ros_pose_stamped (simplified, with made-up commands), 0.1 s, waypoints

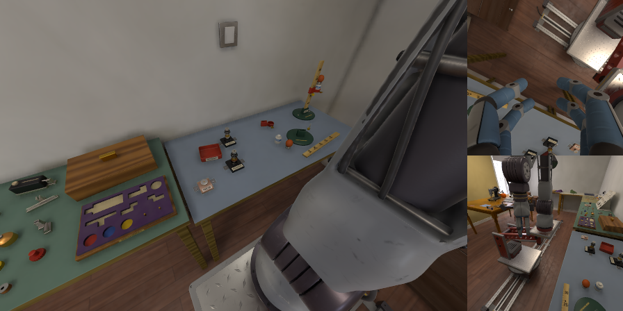R 335 -360 232, -1 0 -100, -52 85 0, 44, tips 18 -34 147, 18 26 147, -18 26 147, -18 -26 147. Base. Head -31 45. Camera 306 149 549, 61 -36 -71, -51 -86 0
pose: {position: {x: 0.3349, y: -0.3598, z: 0.2316}, orientation: {x: 0.270, y: -0.963, z: -0.001, w: 0.005}}
gripper: {position: 0.0438}
thumb: {thumb_x: 0.0184, thumb_y: -0.0342, thumb_z: 0.1471}
index: {index_x: 0.0184, index_y: 0.0256, index_z: 0.1471}
middle: {middle_x: -0.0184, middle_y: 0.0256, middle_z: 0.1471}
ring: {ring_x: -0.0184, ring_y: -0.0257, ring_z: 0.1471}
base: {forward: 0.0000, left: 0.0000, turn_left: 0.000}
head: {pan: -0.534, tilt: 0.786}

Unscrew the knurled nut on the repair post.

pose: {position: {x: 0.3620, y: -0.3433, z: 0.2276}, orientation: {x: 0.310, y: -0.951, z: 0.001, w: 0.000}}
gripper: {position: 0.0357}
thumb: {thumb_x: 0.0184, thumb_y: -0.0265, thumb_z: 0.1470}
index: {index_x: 0.0184, index_y: 0.0234, index_z: 0.1471}
middle: {middle_x: -0.0184, middle_y: 0.0234, middle_z: 0.1471}
ring: {ring_x: -0.0184, ring_y: -0.0234, ring_z: 0.1471}
base: {forward: -0.0001, left: -0.0005, turn_left: 0.000}
head: {pan: -0.535, tilt: 0.784}
